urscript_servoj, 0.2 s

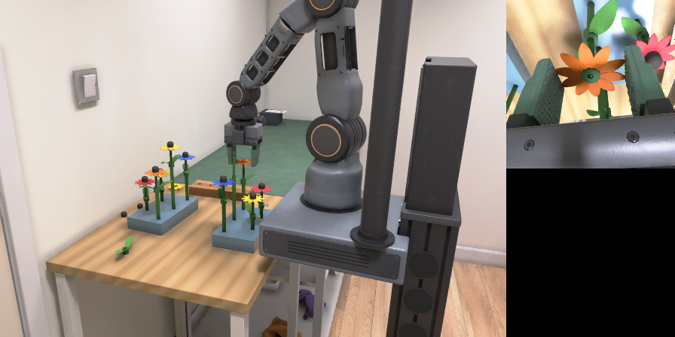R joints 14 -1 141 0 40 72, 329 -65 188, 0 0 -100, -100 -7 0, 56. Torso joints 534. Base. Camera -130 997 544, 36 -88 -31, -93 -38 1
servoj([0.2393, -0.0087, 2.4569, 0.0027, 0.6943, 1.2624])
rq_move(104)
set_torso([0.534])
set_base([0.000, 0.000, 0.0000])

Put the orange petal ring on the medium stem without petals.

servoj([0.2392, 0.0065, 2.4624, 0.0028, 0.6732, 1.2623])
rq_move(117)
set_base([0.000, 0.000, -0.0002])
